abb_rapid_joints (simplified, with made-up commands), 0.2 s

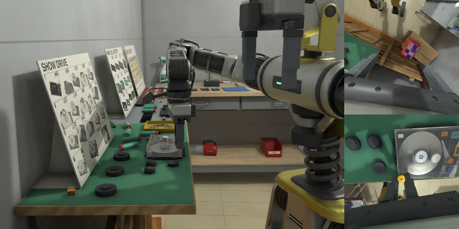R joints 109 49 -104 127 -80 83 83, 338 -162 1054, 0 0 -100, -12 -99 0, 17. L joints 155 54 -114 110 -46 106 -126, 310 240 1284, 0 0 -100, 0 100 0, 110. Torso joints 478. Base. Camera 608 734 1348, -26 -94 -22, -96 27 -2
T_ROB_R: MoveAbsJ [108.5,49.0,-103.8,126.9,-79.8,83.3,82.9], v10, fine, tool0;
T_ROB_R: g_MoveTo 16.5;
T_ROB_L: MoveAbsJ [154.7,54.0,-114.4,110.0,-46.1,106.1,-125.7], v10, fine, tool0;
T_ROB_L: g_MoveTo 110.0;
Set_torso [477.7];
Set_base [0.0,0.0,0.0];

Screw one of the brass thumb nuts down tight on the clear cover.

T_ROB_R: MoveAbsJ [109.5,49.0,-104.9,126.8,-79.4,82.6,91.1], v30, fine, tool0;
T_ROB_R: g_MoveTo 8.8;
T_ROB_L: MoveAbsJ [154.6,53.9,-114.4,109.8,-46.1,106.2,-125.8], v10, fine, tool0;
Set_base [0.0,0.1,0.0];
